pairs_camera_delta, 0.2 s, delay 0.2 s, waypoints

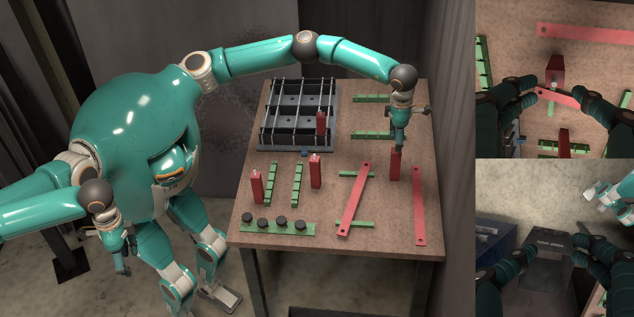R -260 243 1261, 14 71 69, -6 -69 72, 39, tips 0 -29 146, 12 27 147, -12 27 147. L 466 -52 1549, 15 67 73, -14 74 -66, 39, tips 0 29 146, 12 -27 146, -12 -28 146. Base. Camera 1267, -14 -71 -69

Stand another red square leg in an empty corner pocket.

R: position x=+0 y=+0 z=+1 grip=+1 thumb thumb_x=+0 thumb_y=+0 thumb_z=+0 index index_x=+0 index_y=+0 index_z=+0 middle middle_x=+0 middle_y=+0 middle_z=+0 | L: position x=+6 y=+18 z=+19 rotation rx=+0.0 ry=+0.0 rz=-0.1 grip=-1 thumb thumb_x=+0 thumb_y=+0 thumb_z=+0 index index_x=+0 index_y=+0 index_z=+0 middle middle_x=+0 middle_y=+0 middle_z=+0 | base forward=+0 left=-1 turn_left=+0.0
